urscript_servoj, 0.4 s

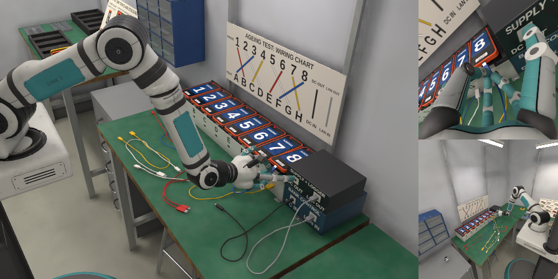R joints 32 56 105 142 54 12, 703 -253 108, 93 1 -36, -36 -1 -93, 6, tips 0 -9 143, 89 -29 145, 8 10 145, -7 9 144, -89 -29 145. Torso joints 737. Base. Camera 75 -950 861, 42 71 -57, 85 -52 -1
servoj([0.5592, 0.9759, 1.8388, 2.4704, 0.9381, 0.2107])
rq_move(245)
set_thumb([0.000, -0.009, 0.143])
set_index([0.089, -0.029, 0.145])
set_middle([0.008, 0.010, 0.145])
set_ring([-0.007, 0.009, 0.144])
set_little([-0.089, -0.029, 0.145])
set_torso([0.737])
set_base([0.000, 0.000, 0.0000])

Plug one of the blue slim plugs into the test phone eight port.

servoj([0.5515, 0.9471, 1.8398, 2.4476, 0.8625, 0.2455])
rq_move(250)
set_thumb([0.000, -0.010, 0.143])
set_index([0.090, -0.029, 0.145])
set_middle([0.006, 0.008, 0.144])
set_ring([-0.005, 0.008, 0.143])
set_little([-0.089, -0.029, 0.144])
